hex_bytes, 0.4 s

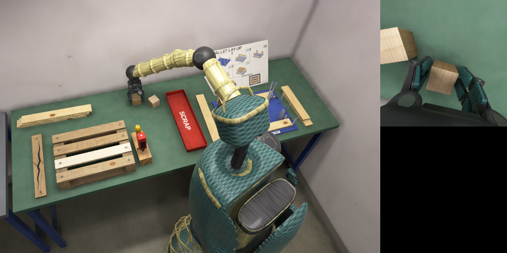R -233 1521 1300, 1 100 0, -97 1 -24, 65. Base. Camera 1568, 6 81 58, 100 -7 0

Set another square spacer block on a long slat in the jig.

7FB7FE7C38008008009F3800800800
